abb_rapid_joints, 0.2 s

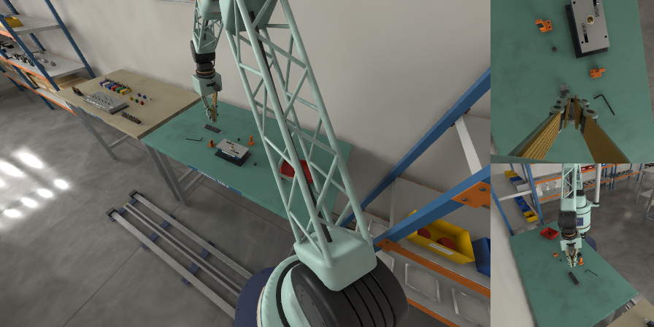R joints -3 46 81 0 52 -14, 934 50 114, 1 0 -100, -29 96 0, 9. Torso joints 78. Base. Head -21 48. Camera 54 182 686, 63 -24 -74, -35 -94 0
MoveAbsJ [-3.2,46.3,81.2,0.1,51.8,-13.8], vmax, fine, tool0;
g_MoveTo 8.7;
Set_torso [77.7];
Set_base [0.0,0.0,0.0];
Set_head [-20.6,47.8];

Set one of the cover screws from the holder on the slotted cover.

MoveAbsJ [-3.7,42.3,88.7,-0.2,49.0,-17.8], vmax, fine, tool0;
g_MoveTo 6.3;
Set_base [0.1,0.0,0.0];
